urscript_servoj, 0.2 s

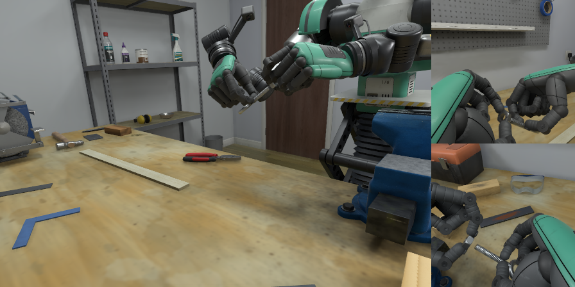R joints 48 21 -26 86 65 -73 25, 576 -38 203, -22 63 -75, 95 31 -3, 0, tips 18 37 106, 19 54 108, 6 45 62, -10 43 57, -21 41 52. L joints 71 48 -79 107 13 -19 101, 569 -6 237, 28 -74 -62, -86 10 -50, 5, tips 18 -33 107, 18 -59 108, 6 -45 62, -10 -43 56, -22 -42 51. Torso joints 294. Camera 969 315 280, -61 -74 -28, -77 64 -5
servoj([0.8359, 0.3690, -0.4471, 1.4976, 1.1376, -1.2736, 0.4364]) # right
rq_move(255) # right
set_thumb([0.018, 0.037, 0.106]) # right
set_index([0.019, 0.054, 0.108]) # right
set_middle([0.006, 0.045, 0.062]) # right
set_ring([-0.010, 0.043, 0.057]) # right
set_little([-0.021, 0.041, 0.052]) # right
servoj([1.2443, 0.8414, -1.3855, 1.8682, 0.2208, -0.3239, 1.7583]) # left
rq_move(243) # left
set_thumb([0.018, -0.033, 0.107]) # left
set_index([0.018, -0.059, 0.108]) # left
set_middle([0.006, -0.045, 0.062]) # left
set_ring([-0.010, -0.043, 0.056]) # left
set_little([-0.022, -0.042, 0.051]) # left
set_torso([0.294])

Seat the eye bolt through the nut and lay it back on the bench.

servoj([0.8388, 0.3664, -0.4492, 1.4999, 1.1350, -1.2750, 0.4420]) # right
rq_move(254) # right
set_thumb([0.018, 0.042, 0.104]) # right
set_index([0.020, 0.047, 0.104]) # right
set_middle([0.006, 0.045, 0.063]) # right
set_ring([-0.011, 0.043, 0.056]) # right
rq_move(255) # left
set_thumb([0.018, -0.037, 0.105]) # left
set_index([0.019, -0.053, 0.105]) # left
set_middle([0.006, -0.045, 0.063]) # left
set_ring([-0.011, -0.042, 0.056]) # left
